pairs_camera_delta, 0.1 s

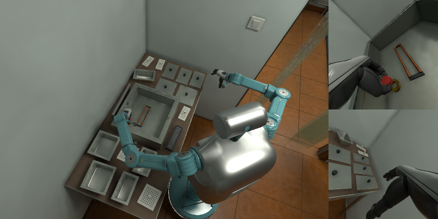R 393 -221 1585, -15 34 93, -39 -89 26, 96, tips 15 -12 123, 21 106 124, 4 106 125. L -255 66 1513, -7 49 87, -10 86 -50, 22, tips 15 -27 124, 21 -65 125, 4 -64 125. Base. Camera 1426, 7 -51 -86

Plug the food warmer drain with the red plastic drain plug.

R: position x=+0 y=+0 z=+0 thumb thumb_x=+0 thumb_y=+0 thumb_z=+0 index index_x=+0 index_y=+0 index_z=+0 | L: position x=+0 y=+1 z=+1 rotation rx=+0.0 ry=-0.1 rz=+0.0 grip=-15 thumb thumb_x=+2 thumb_y=-15 thumb_z=-4 index index_x=-1 index_y=+11 index_z=-3 middle middle_x=+0 middle_y=+5 middle_z=-2 | base forward=+0 left=+0 turn_left=+0.0
